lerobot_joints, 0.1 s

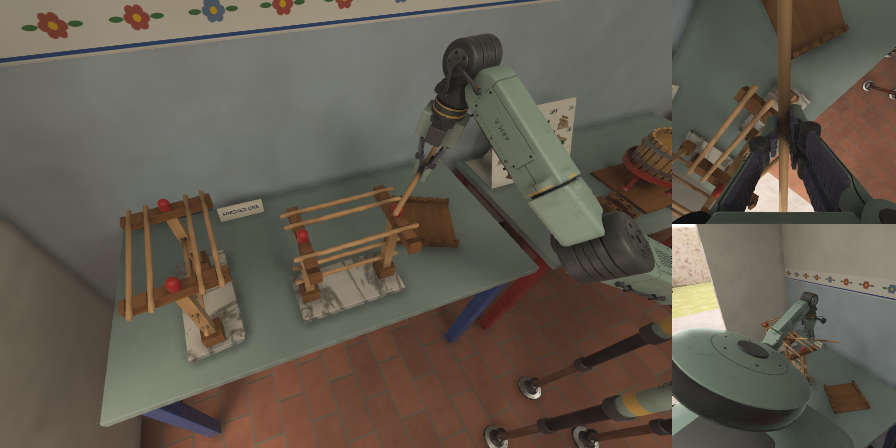R joints -63 116 71 65 75 111 61, 742 249 1140, 12 4 -99, -94 -33 -12, 11. Torso joints 621. Base. Camera 461 756 1590, 49 -42 -76, -65 -76 0
{"j1.pos": -63.3, "j2.pos": 116.5, "j3.pos": 70.6, "j4.pos": 65.3, "j5.pos": 75.1, "j6.pos": 111.0, "j7.pos": 61.0, "grip.pos": 9, "t1.pos": 620.7, "forward.pos": 0.0, "left.pos": 0.0, "turn_left.pos": 0.0}

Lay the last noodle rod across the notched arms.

{"j1.pos": -66.3, "j2.pos": 116.3, "j3.pos": 69.3, "j4.pos": 61.1, "j5.pos": 77.0, "j6.pos": 110.8, "j7.pos": 75.1, "grip.pos": 0, "t1.pos": 620.6, "forward.pos": 0.0, "left.pos": 0.1, "turn_left.pos": 0.0}
